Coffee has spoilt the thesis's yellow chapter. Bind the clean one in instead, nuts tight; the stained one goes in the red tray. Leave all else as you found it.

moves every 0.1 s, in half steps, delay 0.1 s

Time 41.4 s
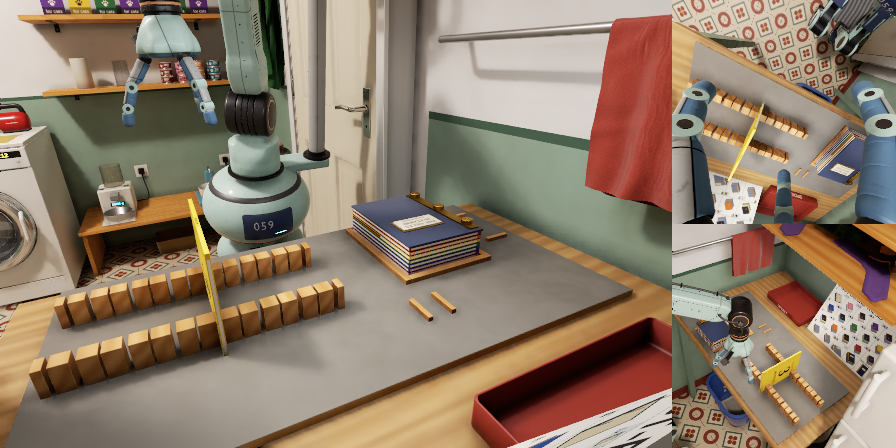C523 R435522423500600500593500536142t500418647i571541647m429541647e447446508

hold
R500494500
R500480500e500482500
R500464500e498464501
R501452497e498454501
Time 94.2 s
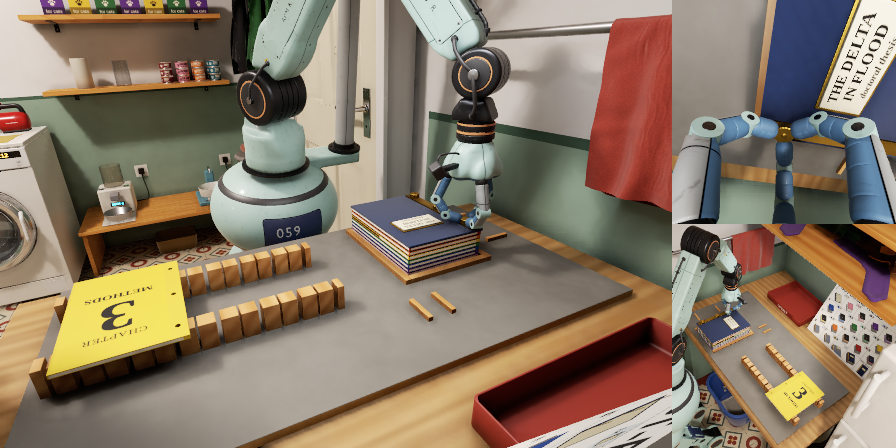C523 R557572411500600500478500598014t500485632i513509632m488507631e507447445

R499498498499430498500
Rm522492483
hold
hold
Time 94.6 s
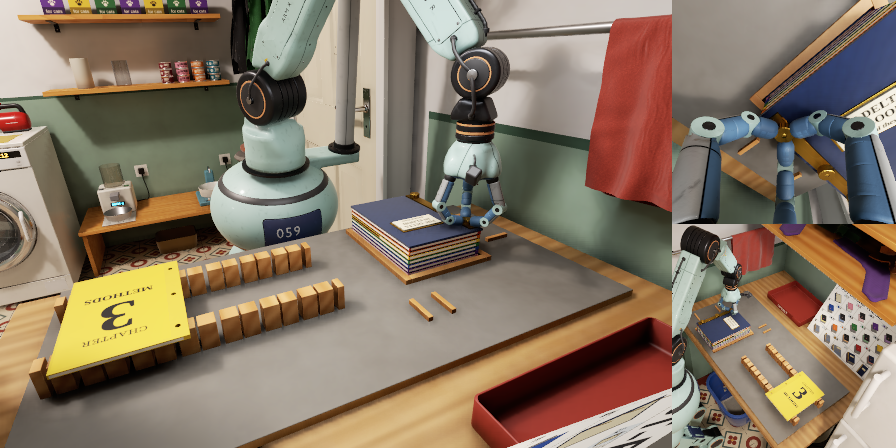C523 R557572411500600500431500573014t500485632i514507632m489508631e507447445

R499498498500500500500t500509494i488491491m512496493
R499498498500496500500t500500499i499500500m501500500
R501498497500524500500t500498500i502501500m498501500
R499498498500574500500t500495500i504502500m497502500
R499500498500606500500m497502499
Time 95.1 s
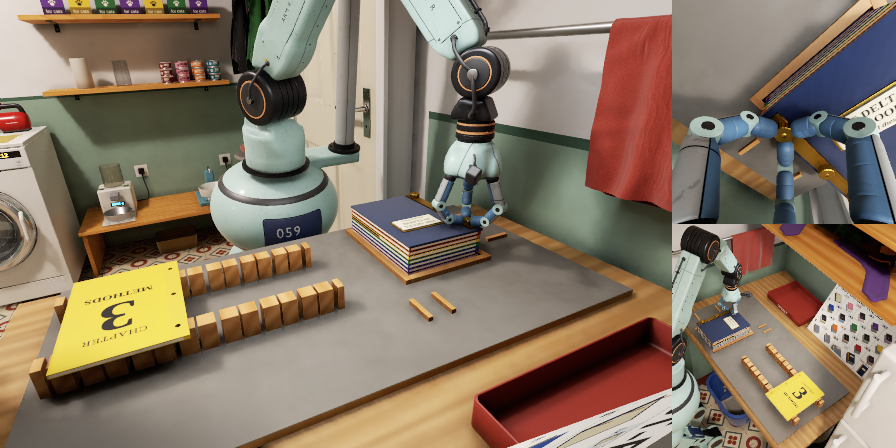C523 R557572411500600500436500577017t500484632i514509633m487509632e507447445

R500500500500616500500
R500500500500620500500
R500500500500620500500m498500500
R500500500501618502500m498500501
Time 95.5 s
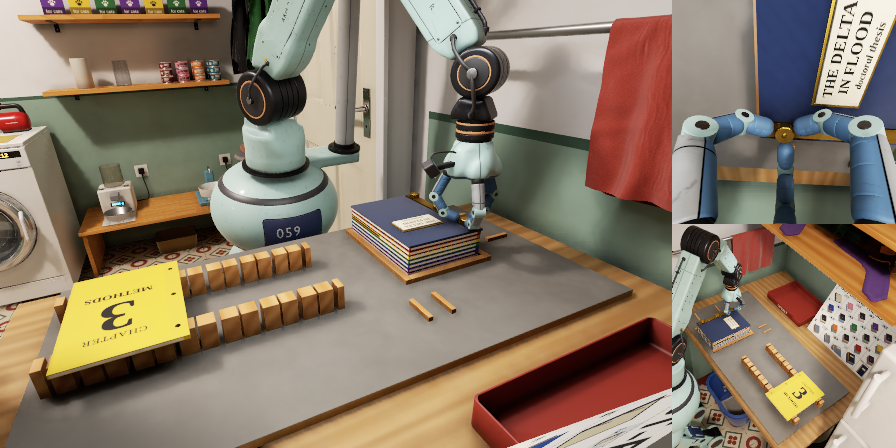C523 R557572411500600500515500599023t500480632i517510633m485511632e507447445

R500500500501620502500m498499501
R502500499500622500500
R500500500500620500500
R500500500500618500500
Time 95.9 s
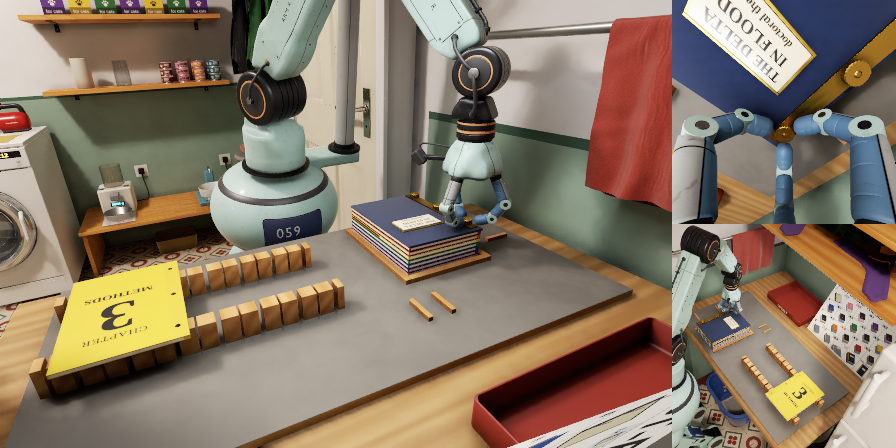C523 R557572411500600500586500550025t500479632i517510633m483510632e507447445

R500500500500620500500
R500500500500620500500
R500500500500620500500i500501500
R500500500500620500500
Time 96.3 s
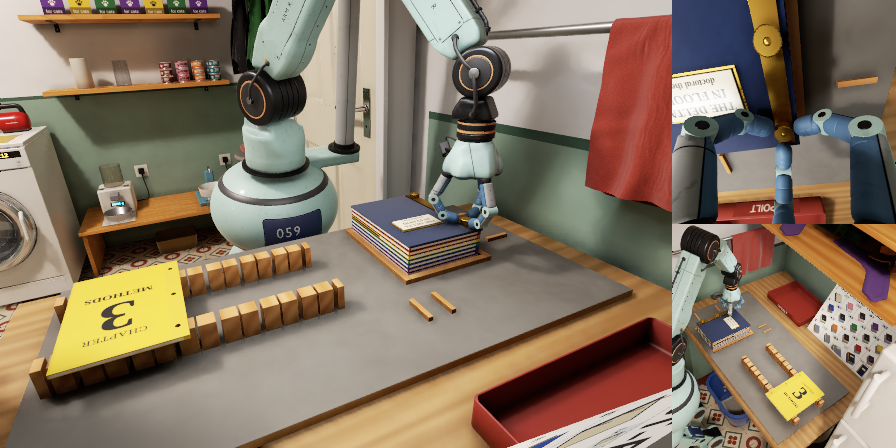C523 R557572411499600500593500464025t500479632i517510633m482510632e507447445

R500500500502620499500
R500500500502620499500
R500500500500618500500
R500500500500618500500
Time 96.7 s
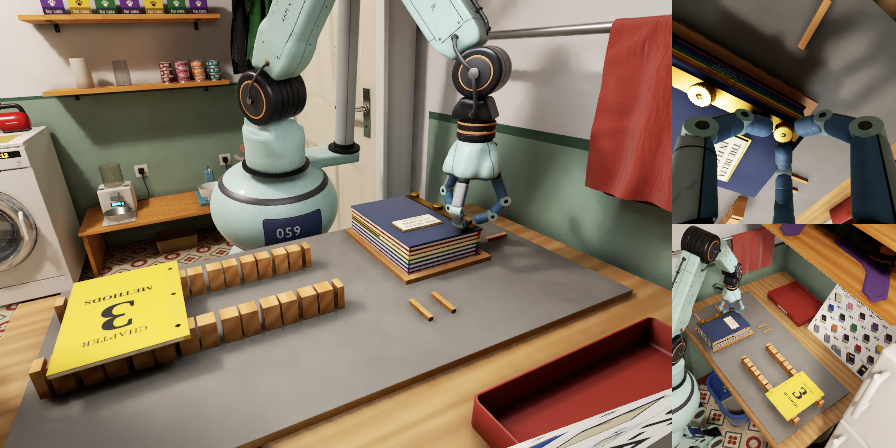C523 R557572411500600501530501405025t500479632i517510633m482510632e507447444

R500500500500620500500
R500500500500620500500
R500500500500618500500
R500500500500618500500
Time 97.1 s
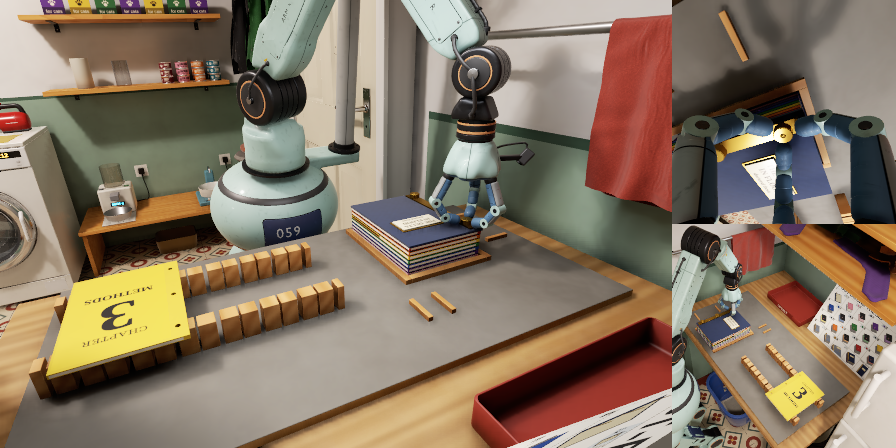C523 R557572411500600501444501417025t500479632i517510633m482510632e507447445

R500500500500618500500
R500500500500620500500
R500502500501620502500
R500502500501590502500t500505501i496497500m504498500
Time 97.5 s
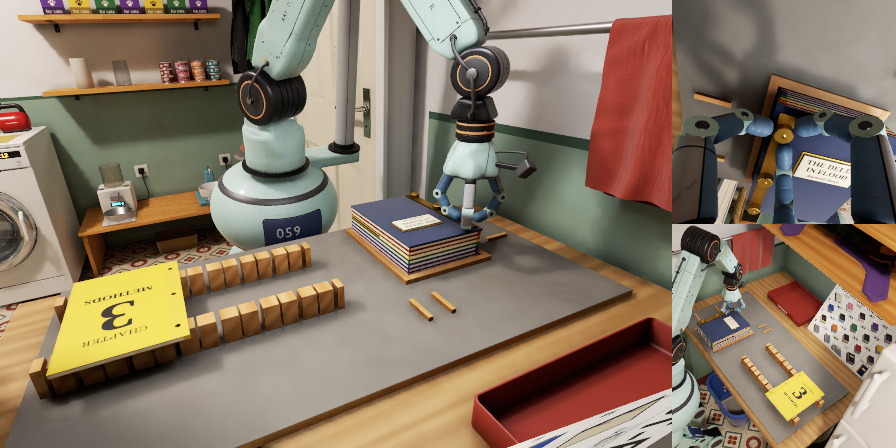C523 R557572411501600500400501492025t500479632i517510633m482510632e507447445

R500502500500544500500
Ri496497500m504498500
Rt500504500i495497500m501500500
Rt500502498i497498498m503498498
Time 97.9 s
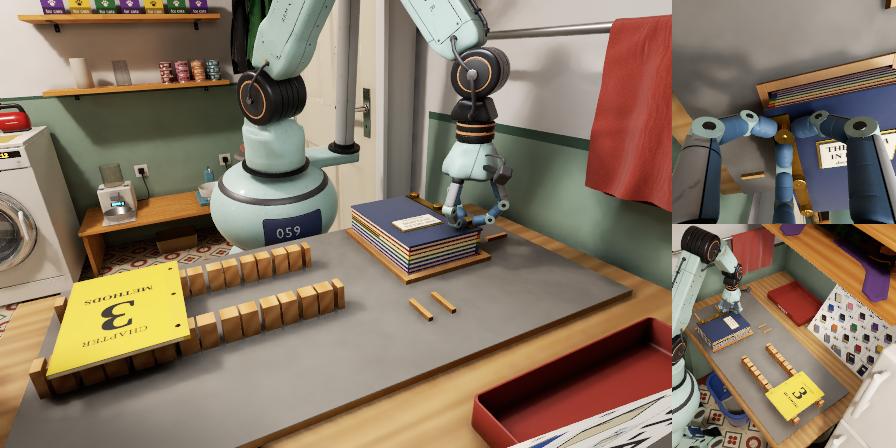C523 R557572411501600500406500533018t500484633i514508633m485509633e507447445

Rt500506495i491495493m510494493
Rt500508494i488493490m512493491
Rt500507495i489494491
R500498500500474500500m511494493
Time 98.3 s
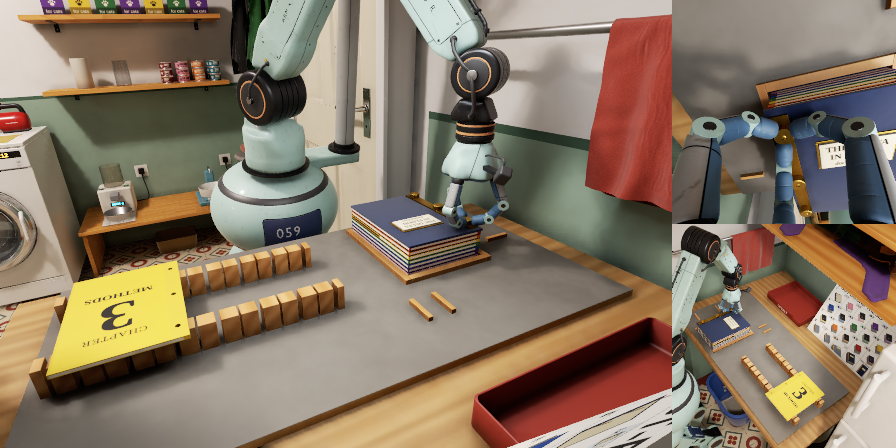C523 R557573411500600500406500533014t500485632i513507632m486508632e507447444

R500498500500426500500
R500498500500392500500
R500498500500382500500t500507495i490493492m512495492
R500498500500382500500t500509494i488492490m514494490
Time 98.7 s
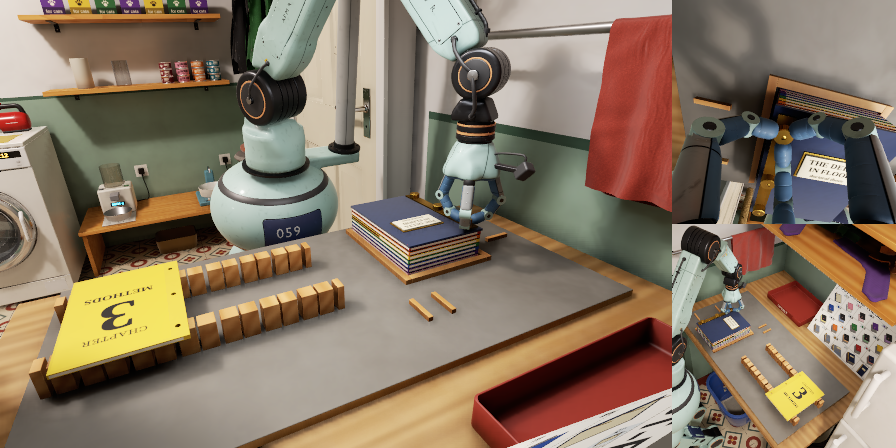C523 R557573411500600500403500476014t500485632i512508632m486507632e507447444

R500498500499380498500t500510493i487491489m515493489
R500498500499382498500i486491488m516493488
R500498500500380500500
R500498500500382500500
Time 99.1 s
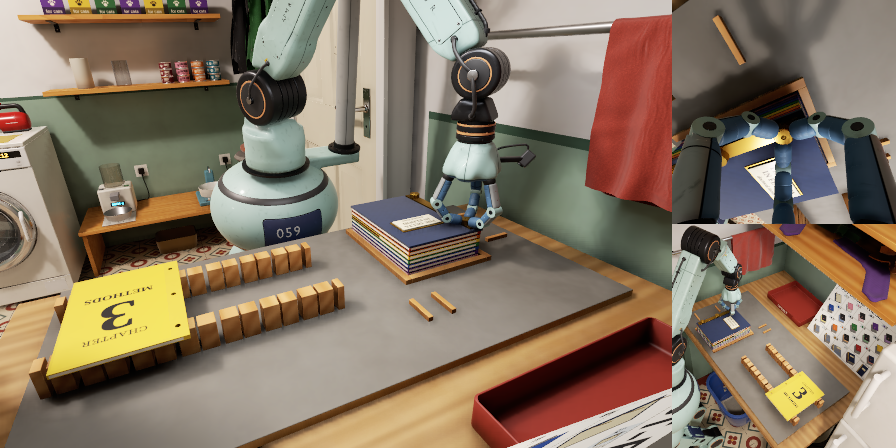C523 R557573411500600500458500409014t500485632i512508632m486507632e507447444

R500498500500380500500
R499498498500382500500
R499498498500382500500
R499498498500380500500
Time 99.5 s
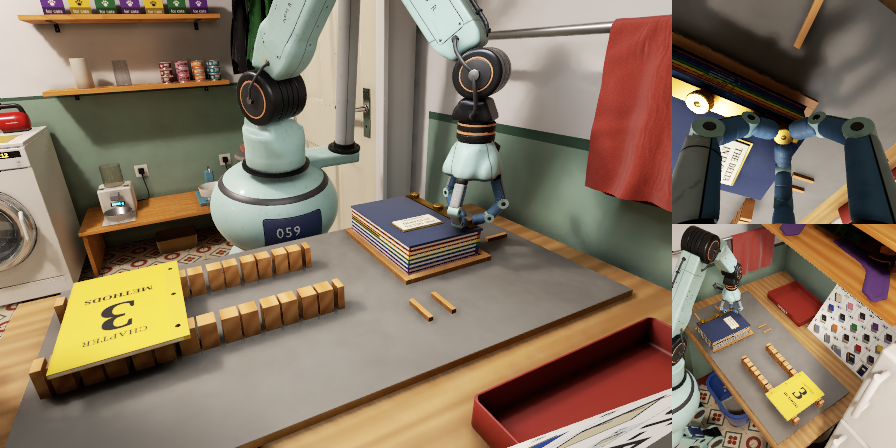C523 R557573411500600500544500410014t500485632i512507632m486507632e507447445

R499498498500380500500
R499498498500380500500
R499498498500382500500
R499498498500382500500
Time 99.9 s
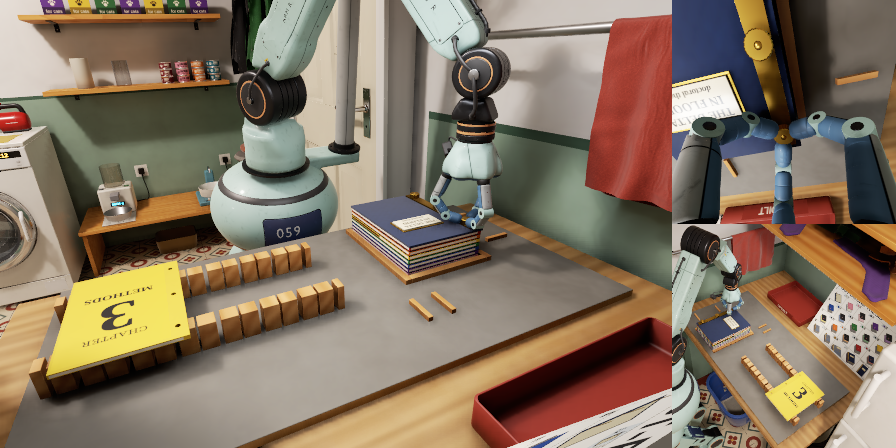C523 R557572411500600500598500479014t500485632i513507632m486507632e507447445

R499498498500382500500
R501498497500382500500
R502498499500382500500
R502498499500380500500
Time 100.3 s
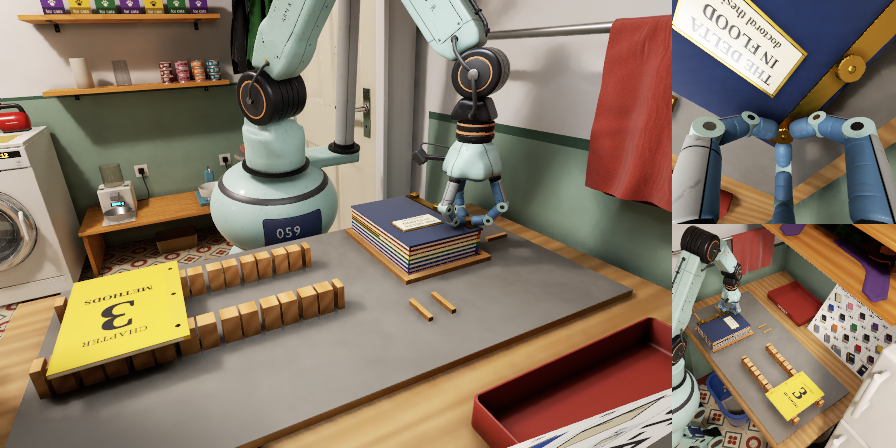C523 R557572411500600500578500562014t500485632i513507632m486507632e507447445

R502498499500380500500
R502498499500382500500
R502498499500382500500
R502498499500382500500
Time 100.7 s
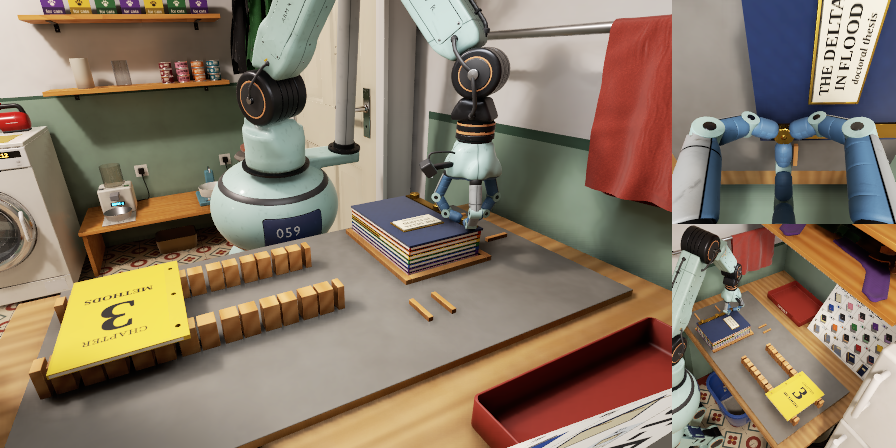C523 R557572411500600500500500600014t500485632i513507632m486507632e507447445

R500498500499384498500
R500498500499410498500
R500498500500454500500
hold
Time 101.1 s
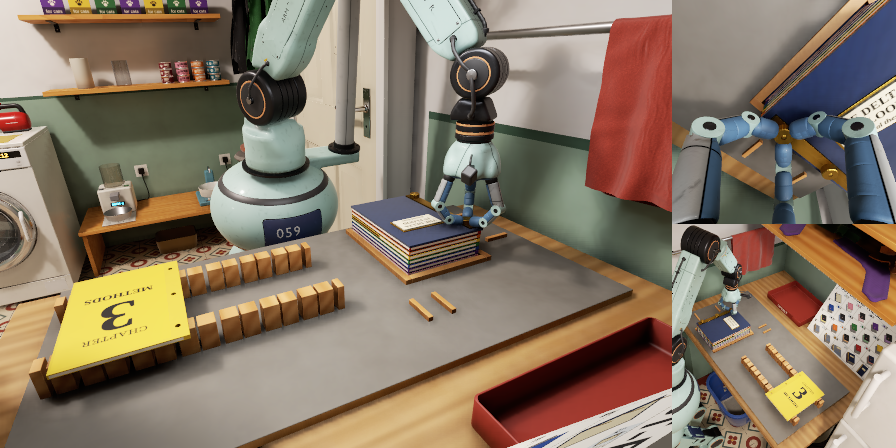C523 R557572411500600500433500574014t500485632i513507632m486507632e507447445

Rt500509494i488491490m514494490
Rt500506496i490493493m511496493
hold
hold
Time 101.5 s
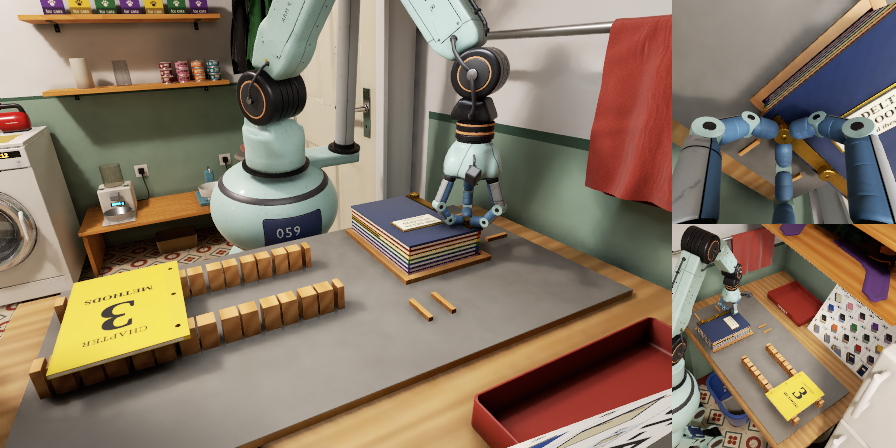C523 R557572411500600500432500573014t500485632i513507632m486507632e507447445

R500496500t500507496i490493492
hold
Ri489493491m512495492
Rt500509495i488492490m513494491
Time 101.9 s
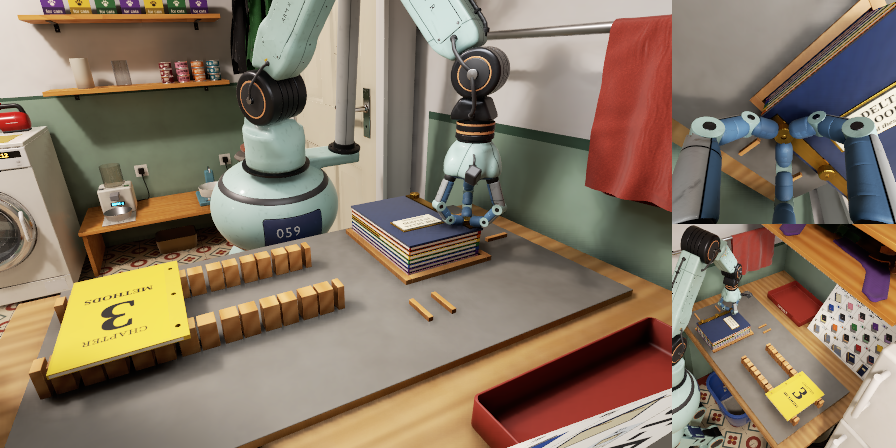C523 R557572411500600500432500573014t500485632i513507632m487508632e507447445

Rt500510493i486491488m515493489
Rt500508495i489493491m512494492
R500496500500496500500t500503498i496497497m504498497
R500494500500504500500t500499500i501500500m499500500
R500496500500546500500t500496500i503502500m497502500
R501496502500592500500t500496500i503502500m497502500
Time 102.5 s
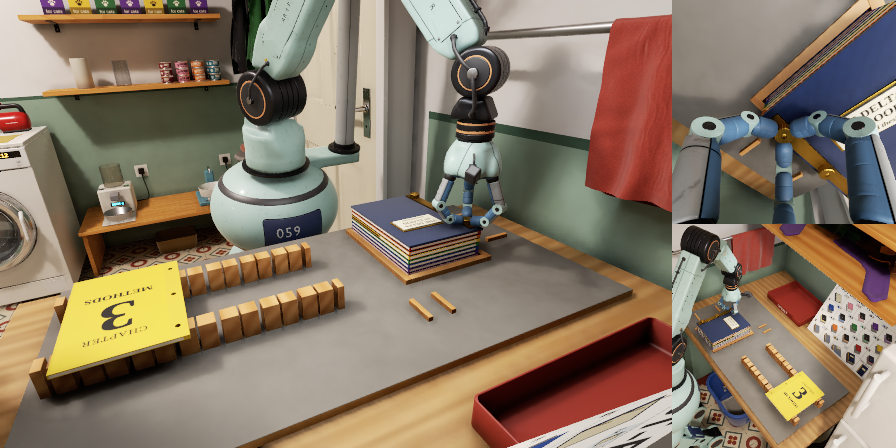C523 R557572411500600500436500577017t500484633i514507633m485508632e507447445

R501498502500614500500
R500500500500620500500i502501500
R500502500500620500500t500499500i502501500
R500500500500618500500i501501500
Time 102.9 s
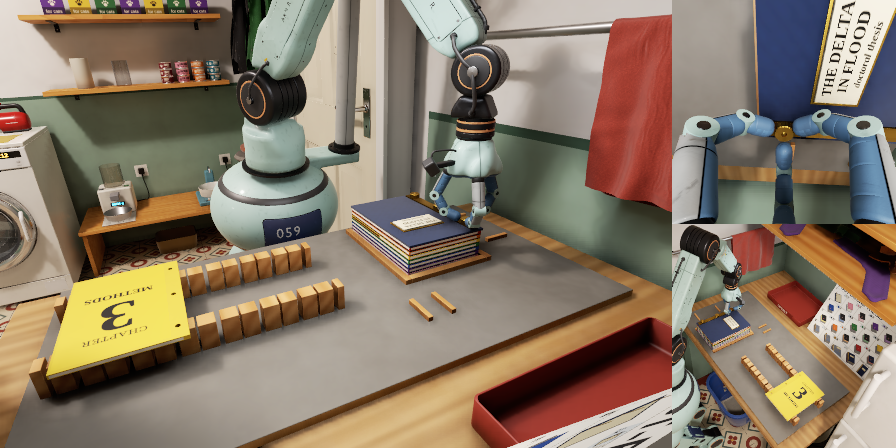C523 R557572411500600499515501599023t500481632i517509633m483510632e507446445

R500500500500620500500
R500500500502618499500
R500500500502618499500
R500500500501618502500
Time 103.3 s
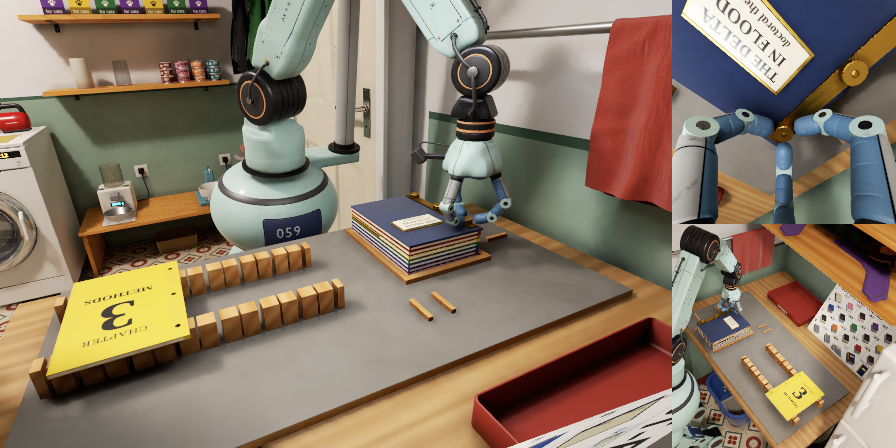C523 R557572411500600500587500550024t500480632i517510633m483510632e507446445

R500500500501618502500
R500500500500618500500
R500500500500620500500
R500500500500618500500
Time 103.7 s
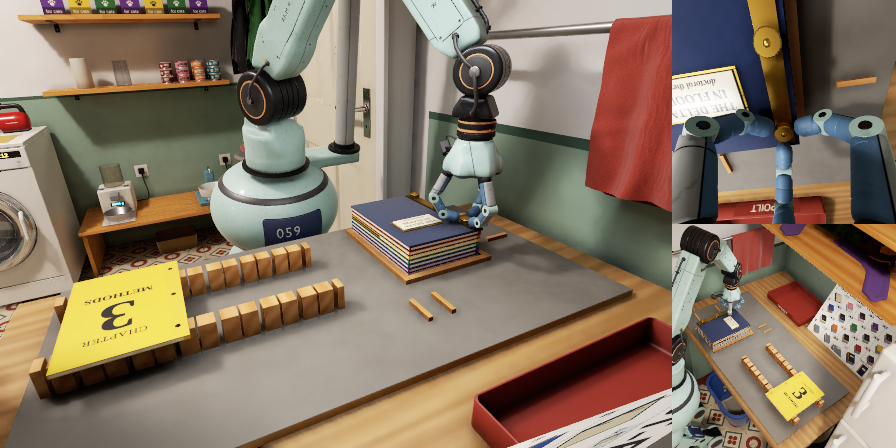C523 R557572411499600500593501464024t500480632i517510633m483510632e507447445

R500500500500618500500
R500500500500618500500
R500500500500618500500
R500500500500618500500
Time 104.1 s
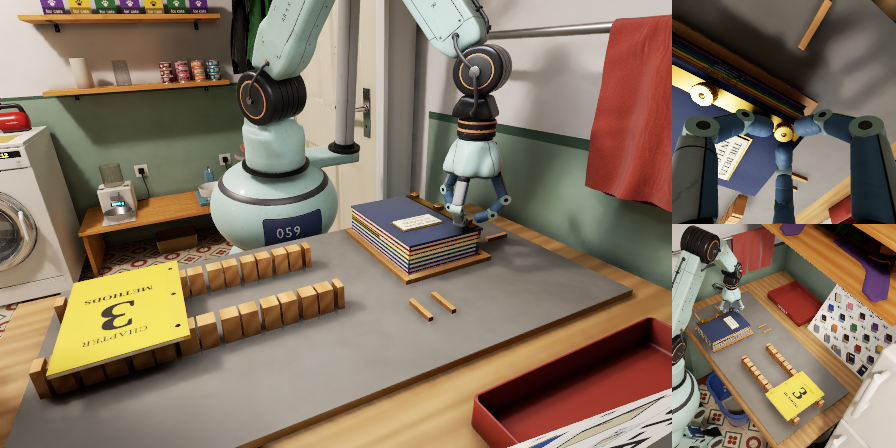C523 R557571411499600500530501405024t500480632i517510633m483510632e507447445

R500500500500618500500
R500500500500618500500
R500500500500620500500
R500500500500620500500
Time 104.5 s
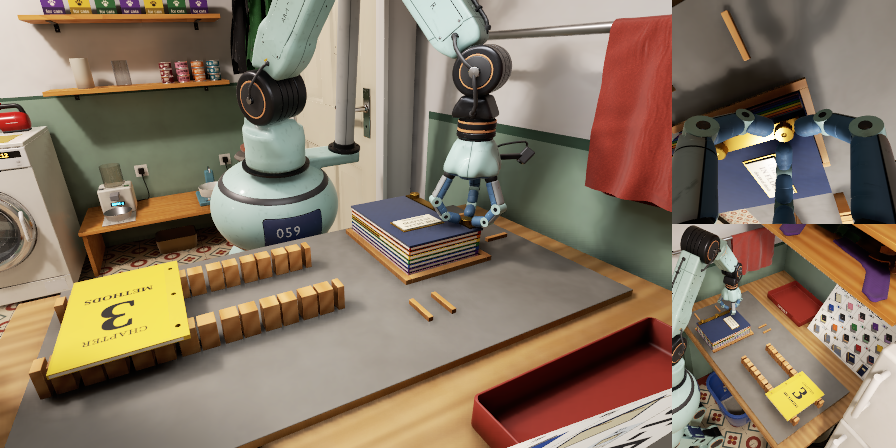C523 R557572411500600501445500417024t500480632i517510633m483510632e507447445

R500500500500618500500
R500500500500618500500
R500502500500620500500
R500502500500610500500t500505500i496498500m504498500
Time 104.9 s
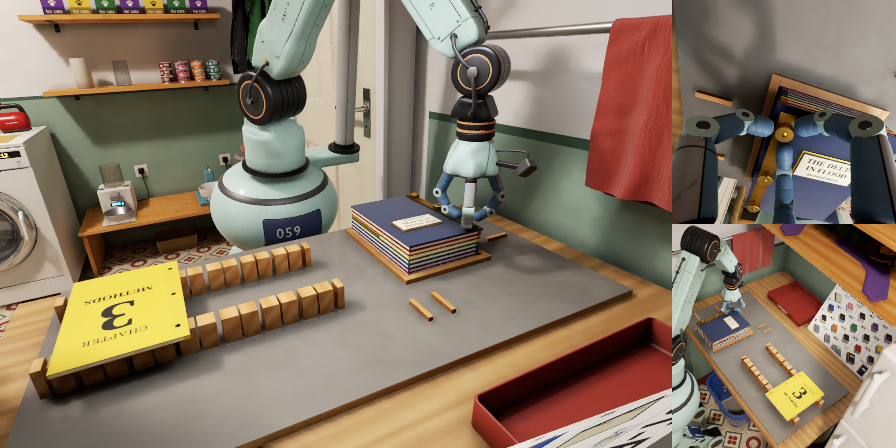C523 R557572411501600501400501491024t500480632i517510633m483510632e507447445

R500502500500568500500
R500500500498524501500i496497500m504498500
Ri496497500m504497500
Rt500501499i497498498m502498498
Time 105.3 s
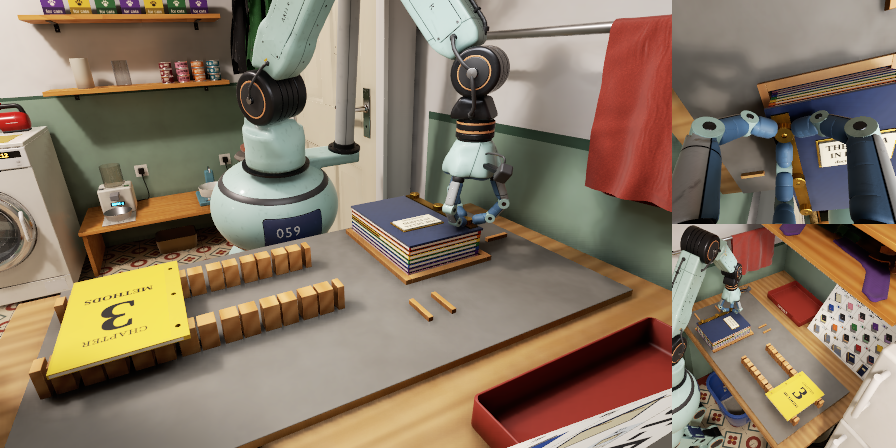C523 R557572411501600500406501533017t500484633i515508633m486509633e507447445

Rt500504497i493496495m506496495
Rt500507495i489494491m510494492
Rt500508495m511494492
R500500500500492500500m510494493
R500500500500450500500
R500500500500406500500
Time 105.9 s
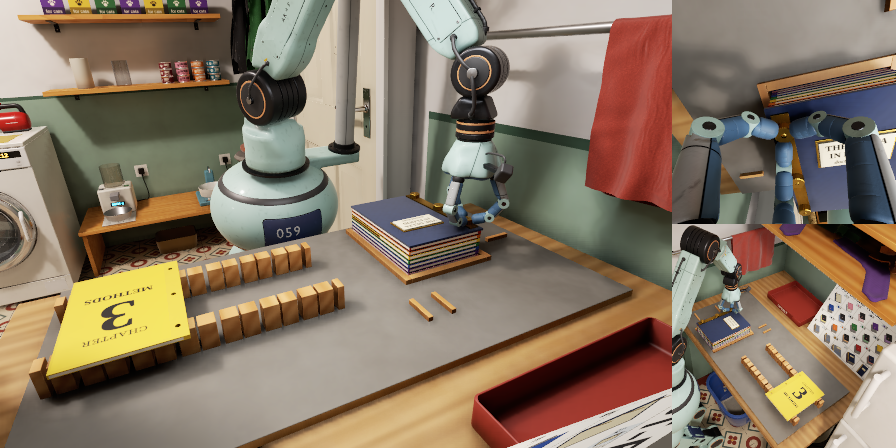C523 R557572411500600500405501530014t500485632i513507632m487507632e507447445

R500500500500386500500
R500500500500384500500
R500500500500380500500
R500500500500380500500
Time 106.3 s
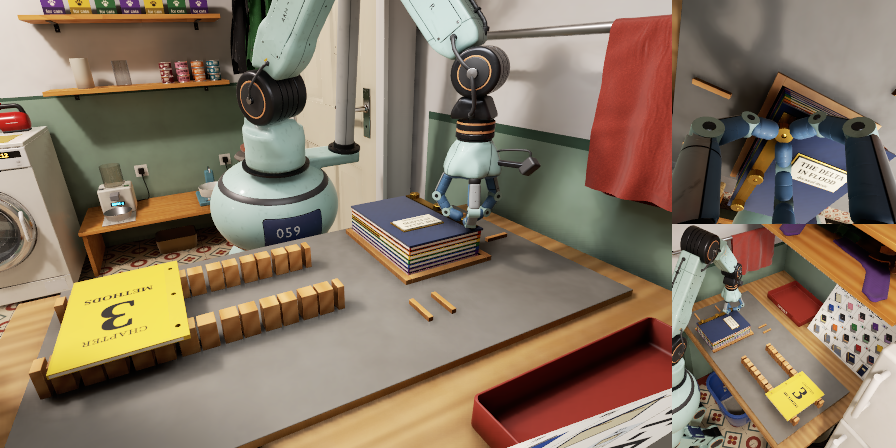C523 R557572411501600500411500455014t500485631i513508632m486507632e507447445

R500500500500382500500
R500500500500382500500
R500500500500382500500
R500500500500380500500
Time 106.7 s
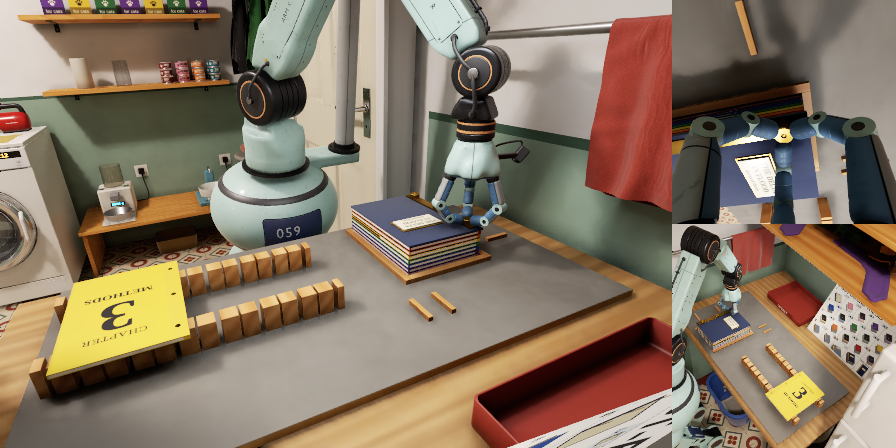C523 R557572411500600500479500402014t500485632i513508632m486507632e507447445

R500500500500380500500
R500500500500382500500
R500500500500382500500
R500500500500380500500
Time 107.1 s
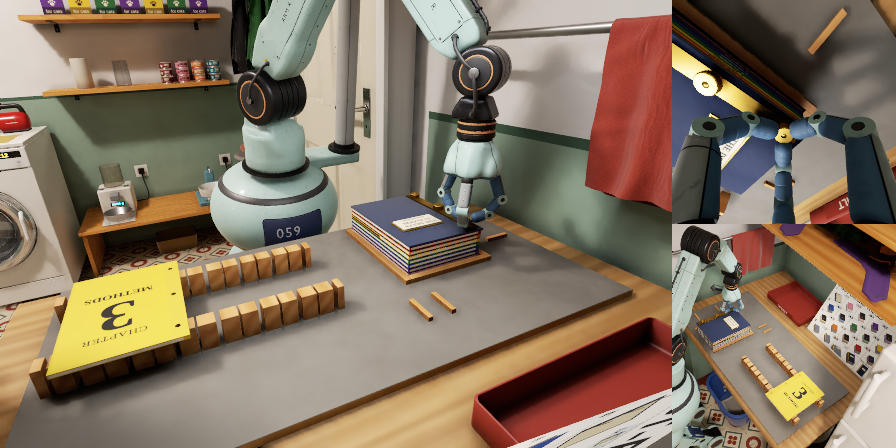C523 R557572411500600500563501422014t500485631i513508632m486507632e507447445

R500500500500380500500
R500500500500380500500
R500500500500380500500
R500500500500382500500
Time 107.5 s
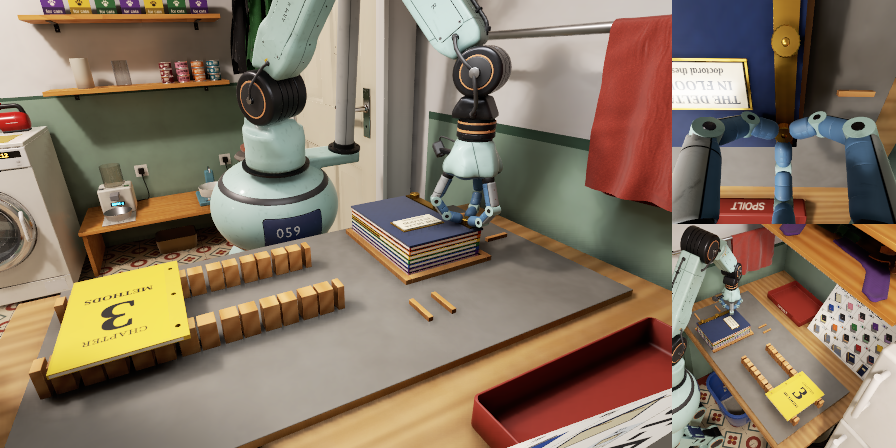C523 R557572411499600500600501502014t500485631i513508632m486507632e507447445

R500500500500382500500
R500500500500382500500
R500500500500382500500
R500500500500382500500
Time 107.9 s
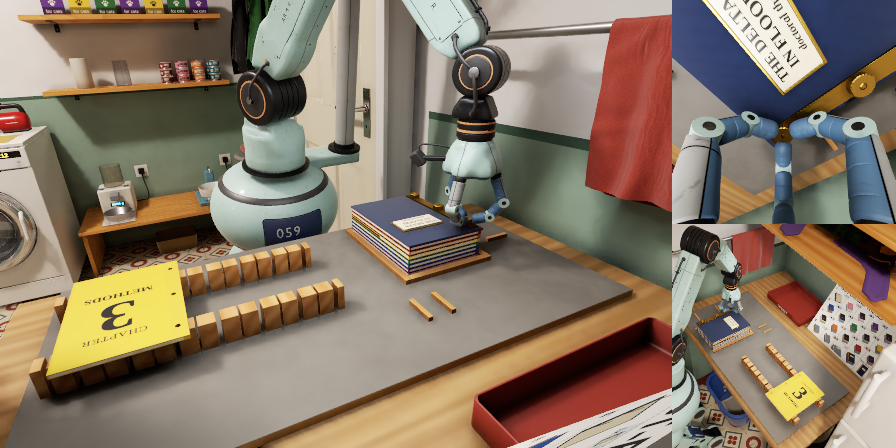C523 R557572411500600500562501579014t500485631i513508632m486507632e507447445

R500500500500382500500
R500500500500382500500i491493493m511496493
R500502500500380500500
R500502500500388500500
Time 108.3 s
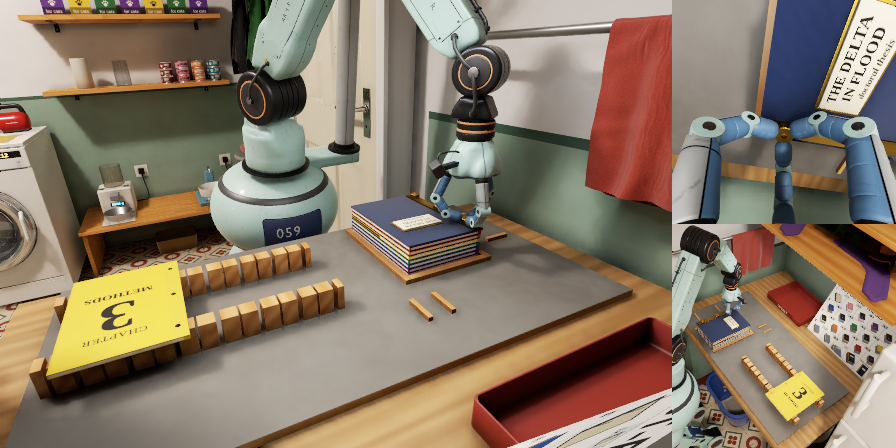C523 R557572411500600500478500598014t500485631i513508632m487507632e507447445

R500500500500430500500
hold
hold
hold
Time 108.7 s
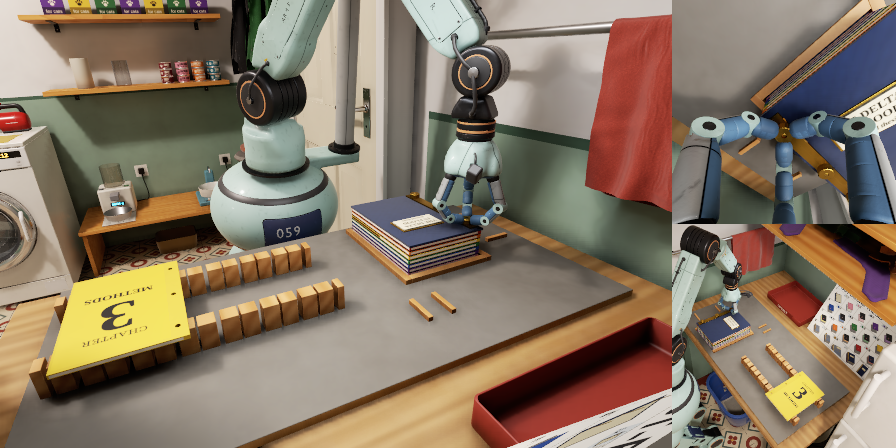C523 R557572411500600500431500573014t500485631i513507632m487508631e507447445

hold
hold
R500502500
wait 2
R500502500500498500500t500503498i495497497m505497497
R500502500500496500500t500501500i499500500m501500500
R500502500500522500500t500498500i502501500m498501500
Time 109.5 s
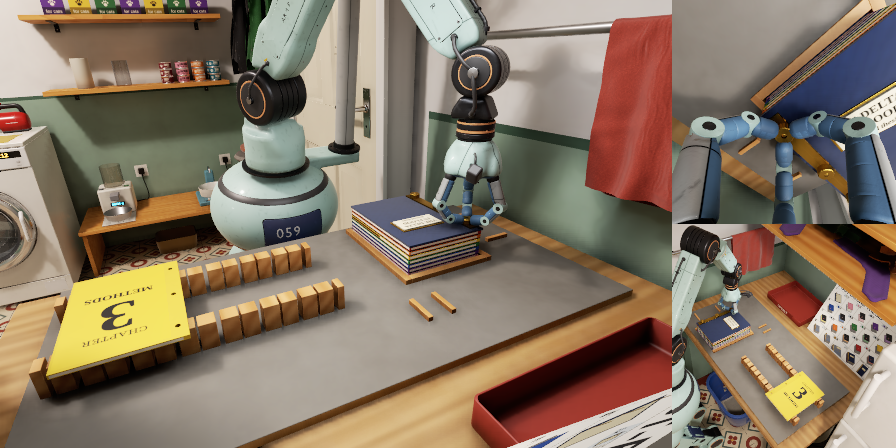C523 R557572411500600500431500572015t500485632i513507632m487508632e507447445

R500502500500572500500t500496500i503502500m497502500
R500502500500608500500
R500500500500618500500
R500500500500618500500i501501500
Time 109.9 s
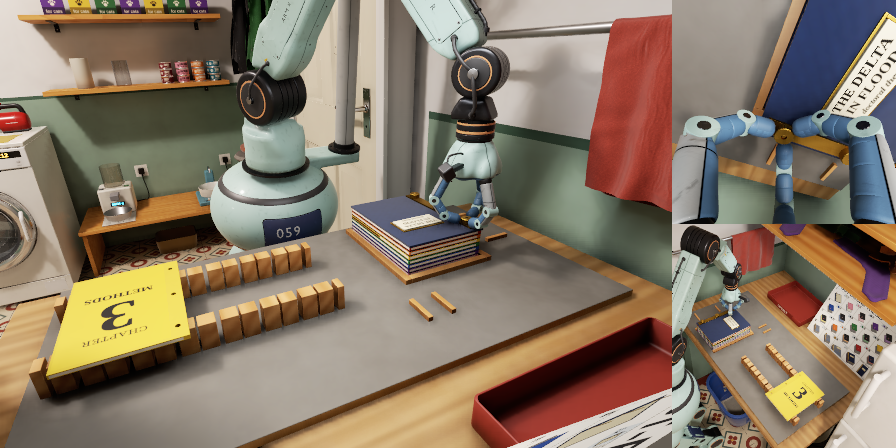C523 R557572411500600499481501598022t500481632i516509632m484509632e507447445

R500500500500618500500i501501500m499500500
R500500500500620500500t500499501m499500501
R500500500500620500500
R500500500502620499500m499501501
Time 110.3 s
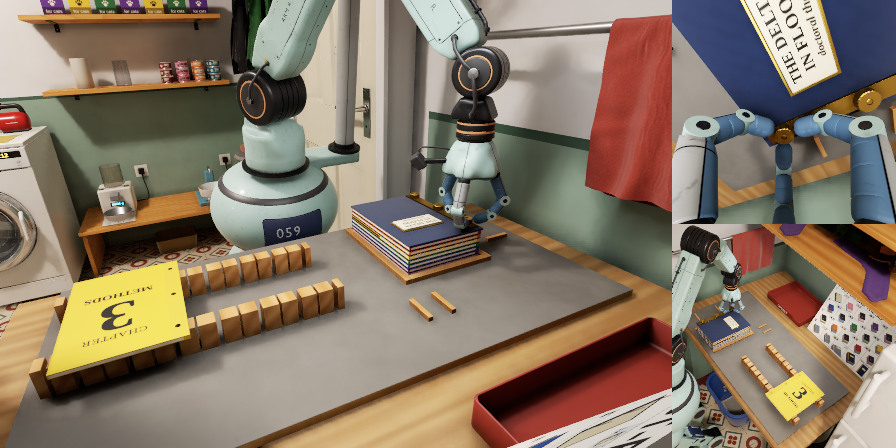C523 R557572411500600499564501576024t500480632i517510632m483510632e507447445

R500500500502620499500
R500500500500618500500
R500500500500618500500
R500500500500618500500
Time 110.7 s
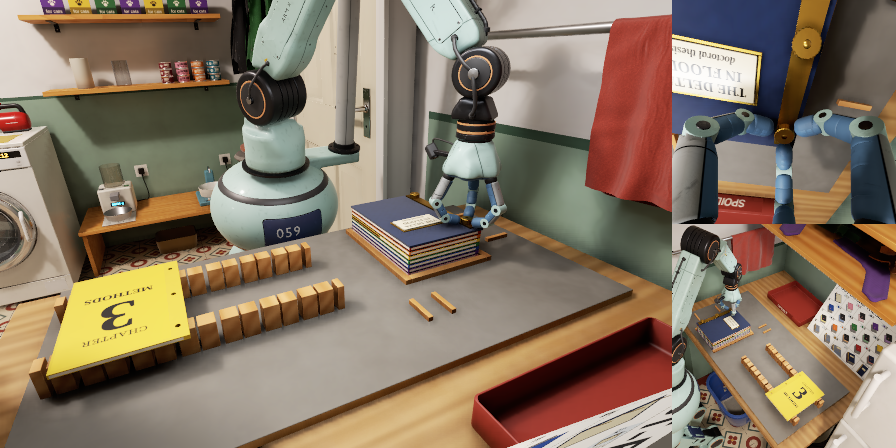C523 R557572411500600500600500497024t500480633i517510632m482510633e507447445

R500500500500618500500
R500500500500618500500
R500500500502618499500
R500500500502618499500
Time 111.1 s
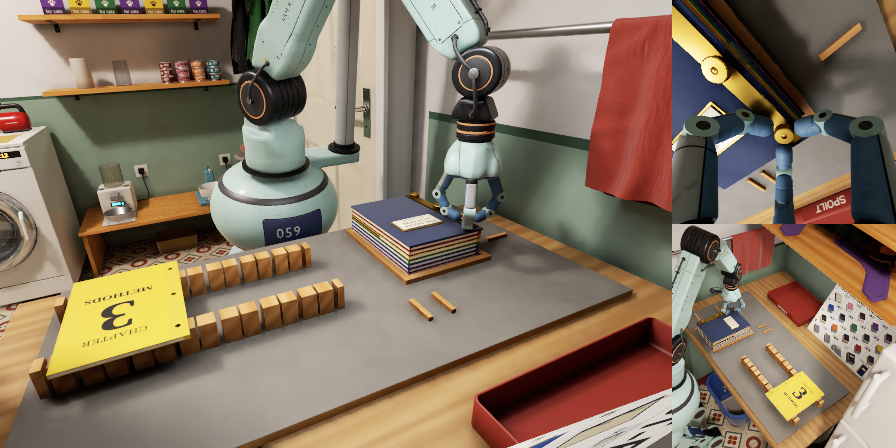C523 R557572411500600500561500421024t500480633i517510632m482510633e507447445

R500500500500620500500
R500500500500618500500
R500500500500618500500
R500500500500618500500
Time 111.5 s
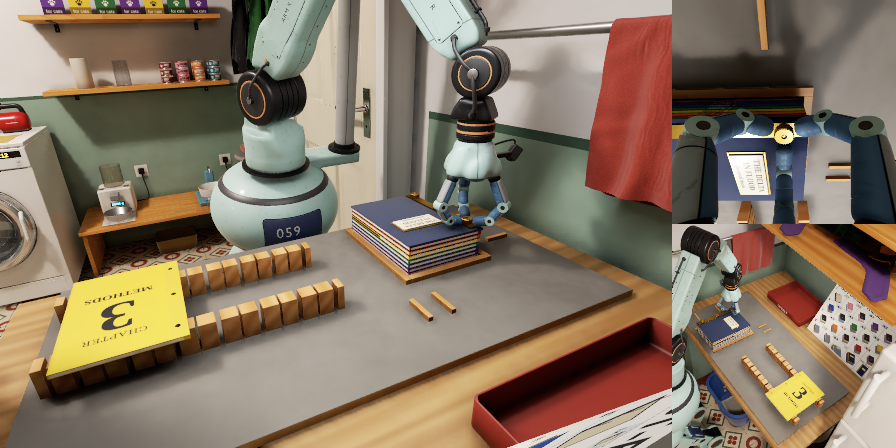C523 R557572411500600500476500403025t500480633i517510632m482510633e507447445

R500500500500618500500
R500500500500620500500
R500500500500618500500
R500500500500618500500
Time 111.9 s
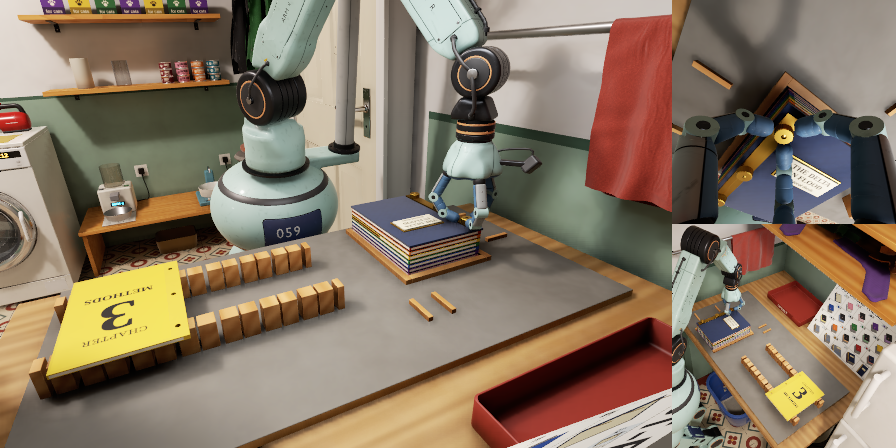C523 R557572411500600500409500458025t500480633i517510632m482510633e507447445

R500500500500620500500
R500502500500592500500t500505500i496497500m504497500
R500502500500544500500
R500500500t500505500m504497500
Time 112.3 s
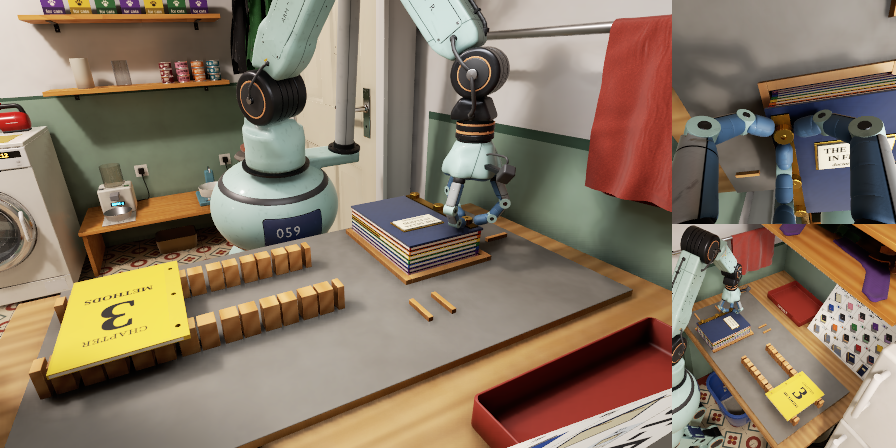C523 R557572411500600500405501531021t500482633i516509632m484509633e507447445

Rt500499500i496498500m504498500
R500500500500500500500t500501498i498499498m503499498
Rt500505496i493496495m507496495
Rt500509495i490494492m510494492
Ri489494492m511494492
R500500500500474500500
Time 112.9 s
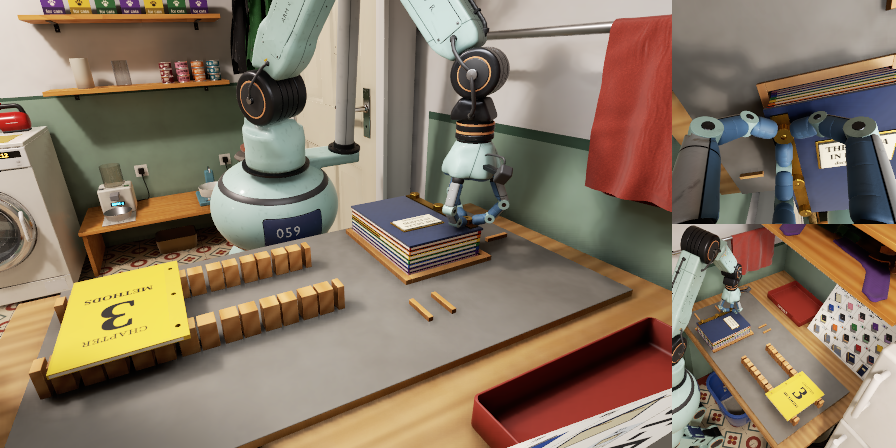C523 R557572411500600500405500532015t500484632i513507632m487508632e507447445

R500500500500426500500m510494493
R500498500500392500500i490494493
R500498500500382500500
R500500500500382500500
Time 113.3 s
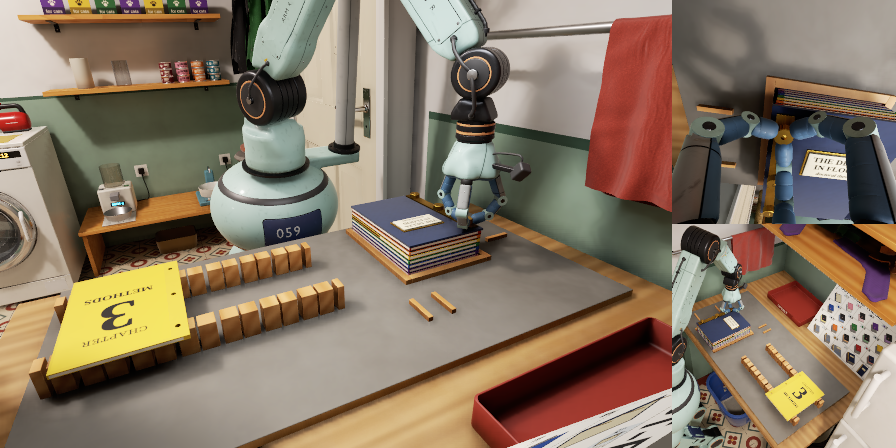C523 R557572411500600500401500485014t500485632i513508632m487507632e507447445

R500500500500380500500
R500500500500382500500
R500500500500384500500
R500500500500380500500
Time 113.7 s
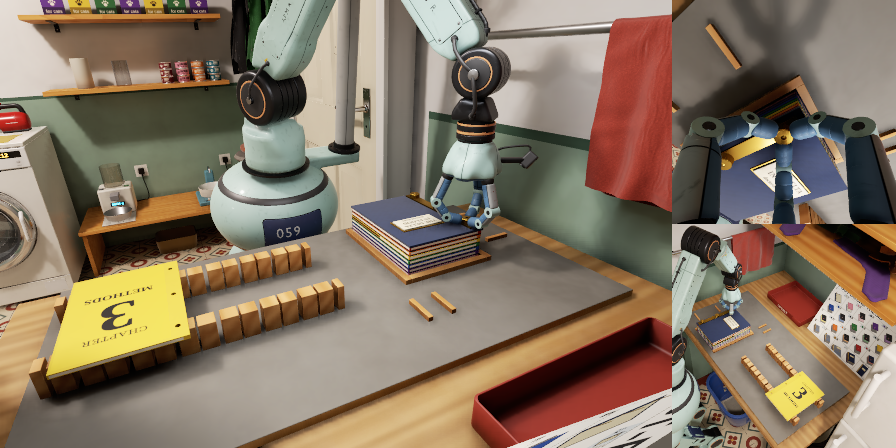C523 R557572411500600500449500414014t500485632i513508632m487507632e507447445

R500500500500380500500
R500500500500382500500
R500500500500380500500
R500500500500380500500
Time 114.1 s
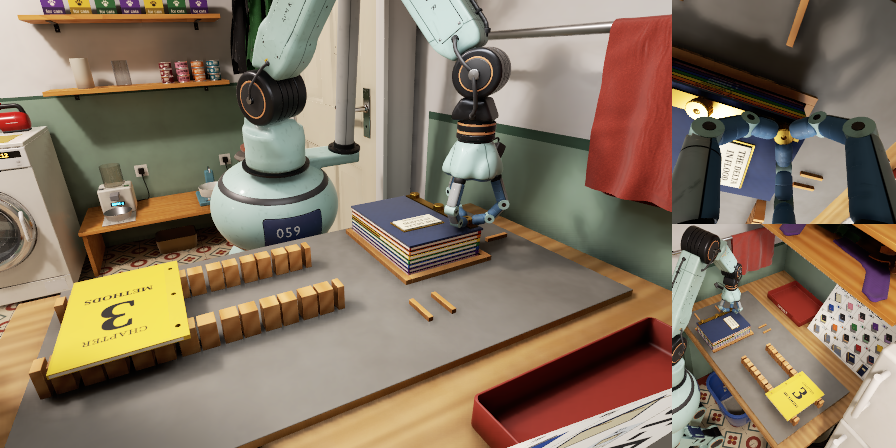C523 R557572411500600500534500406014t500485632i513508632m487507632e507447445

R500500500500382500500
R500500500500382500500
R500500500500382500500
R500500500500382500500
